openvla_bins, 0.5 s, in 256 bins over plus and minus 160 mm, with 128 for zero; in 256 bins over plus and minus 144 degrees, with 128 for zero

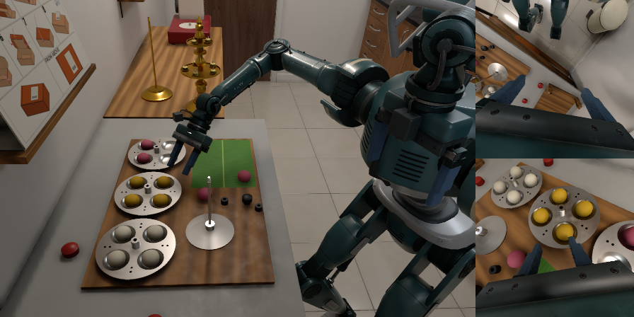R -177 26 1090, -43 90 -2, -80 -37 48, 52. L 254 23 562, -3 81 58, 44 53 -72, 110. Base. Camera 729, 3 -81 -58

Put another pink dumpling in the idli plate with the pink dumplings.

188 159 91 128 126 127 121 128 128 128 128 128 128 255 128 128 128
